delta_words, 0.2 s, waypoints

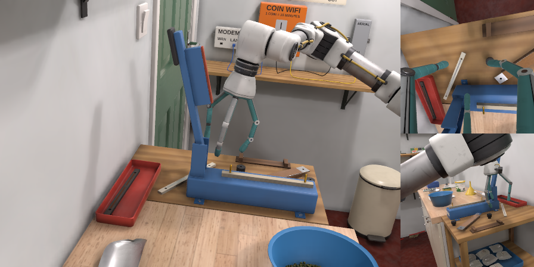R 95 462 1030, -19 98 -4, 70 10 -70, 101, tips 0 -55 199, 51 29 200, -49 28 199. Camera 545, 3 39 92, 100 -8 0

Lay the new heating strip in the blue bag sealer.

R left 12 down 14 away 7 tipaway 1 ccw 3 tipright 5 close 20t500512499i490495500m510494500
